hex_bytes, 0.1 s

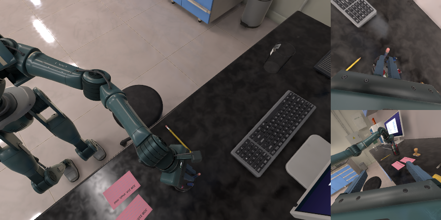R -517 541 -24, 93 14 33, 30 19 -93, 110. L 64 634 82, 53 83 -18, -27 -3 -96, 12. Camera 776, -3 89 45, 100 3 0

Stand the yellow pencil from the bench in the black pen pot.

8008008008008008000007FF7F6745800800800E41
